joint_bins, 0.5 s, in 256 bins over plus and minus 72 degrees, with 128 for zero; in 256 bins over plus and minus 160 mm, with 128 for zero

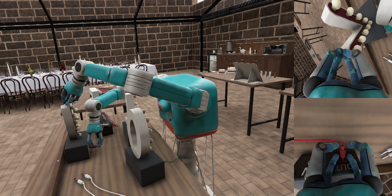R joints 95 5 -73 43 88 -80 6, 555 72 50, 8 12 -99, 63 76 15, 33, tips 0 -23 123, 23 0 123, 0 23 123, -24 0 124. L joints 113 46 -82 71 -81 60 -113, 651 90 314, 56 -33 -76, -82 -34 -46, 0, tips 0 5 123, 6 0 124, 0 -6 124, -5 0 124. Torso joints 350. Base. Camera 419 1020 546, -17 -95 -27, -98 20 -8

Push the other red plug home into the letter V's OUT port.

128 136 122 148 130 131 141 67 128 128 128 128 128 128 128 128 128 129 128 127 128 128 128 128 128 128 128 0 128 128 128 128 128 128 128 128 128 128 128 128 127 128 128 128
